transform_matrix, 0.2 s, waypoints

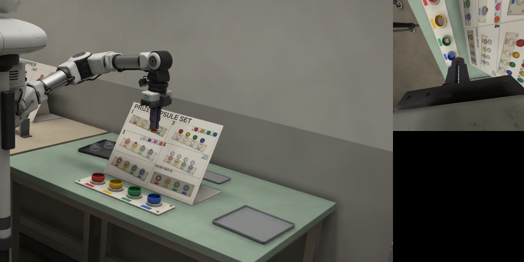R 584 -346 1118, 0 1 -100, 100 0 0, 5. Base. Camera -867 -1486 1610, 80 53 -26, 57 -81 10
matrix: 0.003 1.000 0.001 0.584 1.000 -0.003 0.006 -0.346 0.007 0.001 -1.000 1.118; gripper: 0.005
base: 0.000 0.000 0.000

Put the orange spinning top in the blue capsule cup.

matrix: 0.321 0.947 0.001 0.567 0.947 -0.321 -0.002 -0.367 -0.002 0.002 -1.000 1.069; gripper: 0.000
